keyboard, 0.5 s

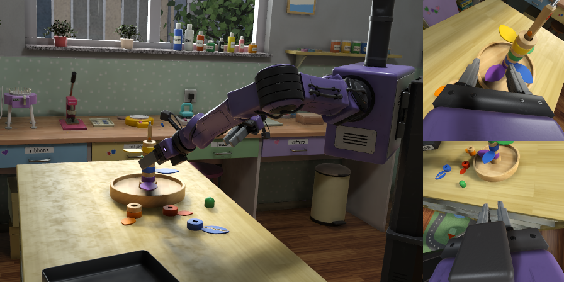R 87 402 1723, -62 57 -53, -65 0 76, 20. L -147 412 1457, -66 57 49, 59 0 80, 60. Camera 543, 1 23 97, 100 -6 0

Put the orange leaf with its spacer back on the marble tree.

L> a22 f54 s77 e9
